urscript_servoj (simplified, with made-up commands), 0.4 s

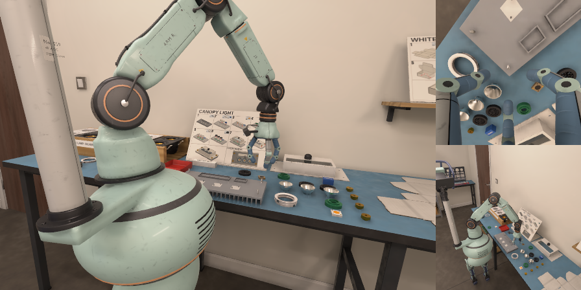R joints 131 39 107 10 40 -66, -343 -368 912, 1 0 -100, 28 -96 0, 64, tips 0 -40 146, 35 20 146, -35 20 147. Torso joints 273. Base. Camera -413 455 1150, 28 -93 -22, -95 -30 3
servoj([2.2880, 0.6799, 1.8741, 0.1732, 0.6911, -1.1434])
rq_move(141)
set_thumb([0.000, -0.040, 0.146])
set_index([0.035, 0.020, 0.146])
set_middle([-0.035, 0.020, 0.147])
set_torso([0.273])
set_base([0.000, 0.000, 0.0000])

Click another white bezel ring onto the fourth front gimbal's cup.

servoj([2.3962, 0.7191, 1.8920, 0.1658, 0.6448, -1.2505])
rq_move(140)
